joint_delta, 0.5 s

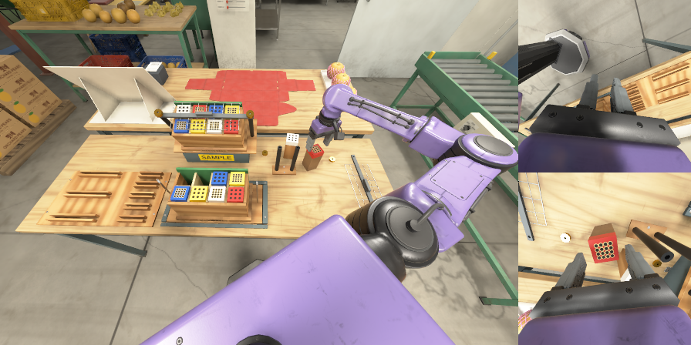R joints 96 95 80 108 -59 -104 56, 405 -488 139, 0 0 -100, 17 99 0, 72. L joints 129 99 84 131 2 -163 41, 309 384 322, 0 0 -100, 94 35 0, 26. Torso joints 771. Base. Head -31 57. Camera 111 -36 666, 47 -28 -83, -51 -86 0

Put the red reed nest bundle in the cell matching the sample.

R487497476496468549478500 B500500500
